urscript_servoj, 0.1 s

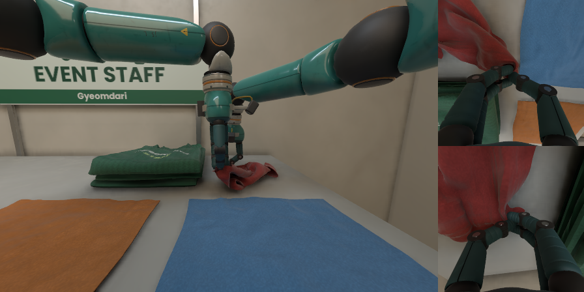R joints 112 27 -74 44 87 -80 -49, 683 -31 816, 12 7 -99, -1 100 7, 0, tips 0 0 140, 12 1 143, -12 3 144. L joints 115 41 -73 94 -86 89 -101, 497 -3 875, 1 -4 -100, -100 -1 -1, 0, tips 0 4 142, 12 -4 145, -12 -3 144. Torso joints 377. Base. Head 0 9. Camera 187 0 960, 99 0 -15, 0 -100 0
servoj([1.9592, 0.4698, -1.2958, 0.7685, 1.5123, -1.3886, -0.8533]) # right
rq_move(255) # right
set_thumb([0.000, 0.000, 0.140]) # right
set_index([0.012, 0.001, 0.143]) # right
set_middle([-0.012, 0.003, 0.144]) # right
servoj([2.0127, 0.7097, -1.2785, 1.6348, -1.5055, 1.5583, -1.7674]) # left
rq_move(255) # left
set_thumb([0.000, 0.004, 0.142]) # left
set_index([0.012, -0.004, 0.145]) # left
set_middle([-0.012, -0.003, 0.144]) # left
set_torso([0.377])
set_base([0.000, 0.000, 0.0000])
set_head([-0.0005, 0.1496])

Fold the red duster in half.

servoj([1.9579, 0.4694, -1.2964, 0.7685, 1.5117, -1.3875, -0.8535]) # right
set_thumb([0.000, 0.013, 0.132]) # right
set_index([0.012, -0.011, 0.137]) # right
set_middle([-0.012, -0.011, 0.137]) # right
set_thumb([0.000, -0.012, 0.132]) # left
set_index([0.012, 0.011, 0.137]) # left
set_middle([-0.012, 0.010, 0.137]) # left
set_base([0.000, 0.000, -0.0001])
set_head([-0.0027, 0.1504])
